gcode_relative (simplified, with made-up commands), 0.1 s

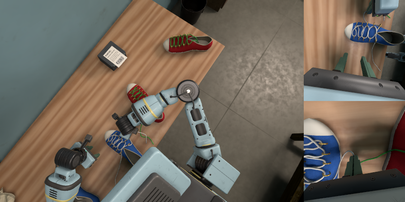R 462 -169 44, -5 0 -100, 19 -98 -1, 1. L 529 22 162, -12 -17 -98, -99 12 10, 40. Base. Camera 350 -181 1175, 10 -16 -98, -80 -60 1

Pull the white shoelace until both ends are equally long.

T1 G91 G1 X6.3 Y-1.6 Z-7.0 A0.1 B-0.3 C0.0 S0.4
T2 G91 G1 X0.1 Y0.4 Z0.4 A-0.1 B-0.1 C0.1 S40.0
